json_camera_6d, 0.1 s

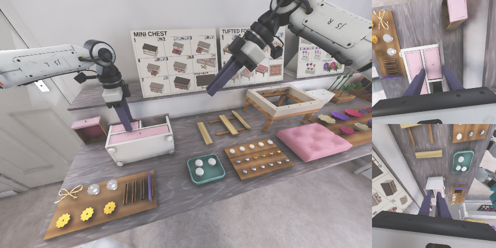R 89 -120 435, -56 60 57, -1 68 -73, 17. L -240 -6 521, 0 74 67, -29 -64 71, 58. Base. Head 0 42. Camera 488, 0 -74 -67
{"right": {"position": [0.089, -0.120, 0.435], "rotation": [0.827, 0.418, 0.377, -0.013, 0.684, -0.730], "gripper": 0.017}, "left": {"position": [-0.240, -0.006, 0.521], "rotation": [-0.958, 0.195, -0.211, -0.287, -0.639, 0.713], "gripper": 0.058}, "base": [0.000, 0.000, 0.000], "head": [0.002, 0.734]}

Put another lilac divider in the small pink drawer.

{"right": {"position": [0.088, -0.120, 0.435], "rotation": [0.827, 0.417, 0.378, -0.011, 0.683, -0.730], "gripper": 0.017}, "left": {"position": [-0.240, -0.006, 0.521], "rotation": [-0.958, 0.195, -0.212, -0.288, -0.636, 0.715], "gripper": 0.065}, "base": [0.000, 0.000, 0.000], "head": [0.001, 0.734]}
